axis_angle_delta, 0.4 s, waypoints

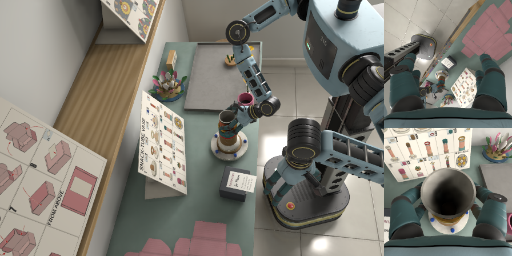R 437 -58 194, 75 -30 -59, -38 -93 0, 68, tips 18 -42 131, 19 42 131, -19 46 131, -19 -45 131. L 369 430 544, 0 0 -100, 96 28 0, 112, tips 19 66 131, 19 -66 131, -19 -66 131, -19 66 131. Base. Camera 589 760 1362, 0 -58 -81, -97 20 -14

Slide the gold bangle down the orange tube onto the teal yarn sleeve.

right position: 0.0 0.0 -0.5; rotation: 0.80 0.33 0.49 0.3; gripper: 7.6; thumb: 0.0 -0.7 0.0; index: 0.0 0.7 0.0; middle: 0.0 -3.9 -0.6; ring: 0.0 3.9 -0.6
left position: 0.0 0.0 0.0
base: 0.0 0.0 0.0
